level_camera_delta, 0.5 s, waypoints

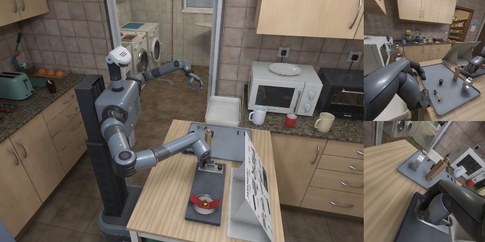R 106 952 976, -1 100 0, 32 0 95, 19, tips 15 30 123, 25 65 124, 6 66 124, -13 40 64. L 92 783 1501, -9 75 -65, -95 13 28, 12, tips 17 -26 108, 26 -66 109, 6 -44 74, -13 -40 66. Base. Camera 1005, 0 56 83, 100 0 0

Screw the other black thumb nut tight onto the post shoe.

R500500502501523499511t502493501i500505501m500504501r500500502 L501500501500500499499t500500500i500500500m500500500r500500499 B500500500
